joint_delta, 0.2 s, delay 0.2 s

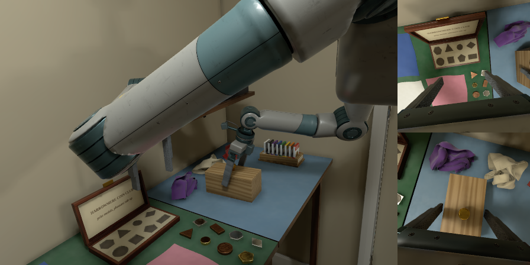R joints 12 25 -27 103 20 -84 25, 560 -246 71, 31 2 -95, 9 -100 1, 128. L joints 55 24 -65 92 58 -98 57, 614 122 217, 0 0 -100, 0 -100 0, 128. Torso joints 931. Base. Camera 8 659 589, 59 -75 -30, -80 -60 -8

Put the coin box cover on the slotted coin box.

R500499499496499503499460 B500500500
